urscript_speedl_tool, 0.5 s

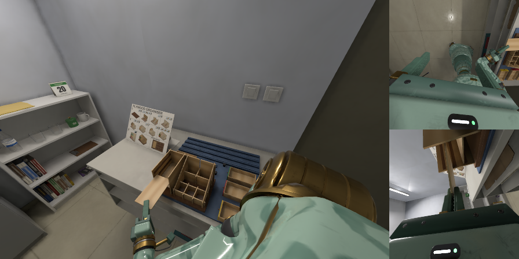R -197 550 281, -26 3 96, 0 100 -3, 3. L -420 202 -34, 0 100 0, 62 0 78, 110. Base. Head -51 33. Camera 663, 0 54 84, 100 0 0

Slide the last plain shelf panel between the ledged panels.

speedl(in_tool([0.092, 0.002, 0.116, 0.03, 0.00, -0.03]), a=5) # right
rq_move(254) # right
speedl(in_tool([0.000, 0.000, 0.000, 0.00, 0.00, 0.00]), a=5) # left
rq_move(0) # left
set_base([0.000, 0.000, 0.000])
set_head([0.00, 0.00])
